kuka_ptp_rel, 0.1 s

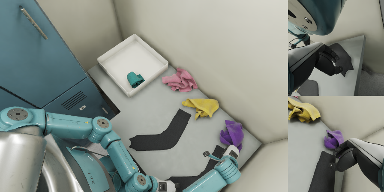R joints 42 13 2 67 12 -67 -5, 635 -334 860, 0 0 -100, 100 -3 0, 30, tips 15 24 124, 21 69 125, 4 69 125. L joints 48 -18 -89 80 6 -70 58, 324 -260 862, 10 -9 -99, -74 66 -14, 26, tips 15 -26 124, 21 -67 126, 4 -67 125. Torso joints 334. Base. Camera 323 -181 1744, 23 37 -90, 76 -64 -7

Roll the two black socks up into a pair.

R: PTP_REL {A1 0.05, A2 -0.03, A3 -0.01, A4 -0.50, A5 0.01, A6 0.44, A7 -0.09}
R: GRIP(30.1)
L: PTP_REL {A1 -0.21, A2 0.02, A3 -0.14, A4 -0.35, A5 -0.20, A6 0.38, A7 0.08}
L: GRIP(26.2)
